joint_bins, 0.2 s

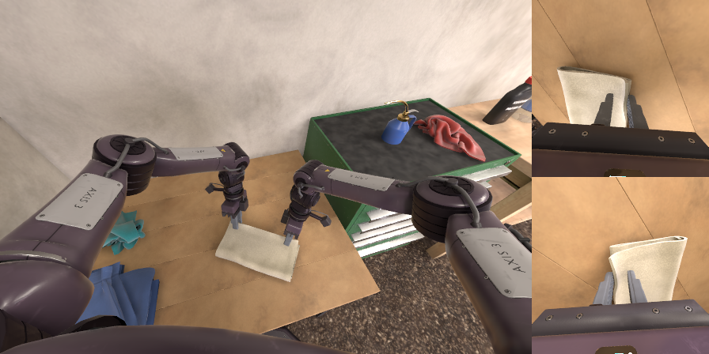R joints 75 10 -109 64 -65 14 67, 454 -19 817, -27 15 -95, -94 17 29, 22. L joints 80 20 -118 59 -69 22 32, 488 175 816, -31 -7 -95, 94 -17 -30, 22. Torso joints 800. Base. Head 9 49. Camera 135 13 1508, 65 10 -75, 15 -99 0

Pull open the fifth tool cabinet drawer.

130 133 128 143 135 108 136 51 129 142 134 150 140 108 136 51 128 128 128 128 128 128
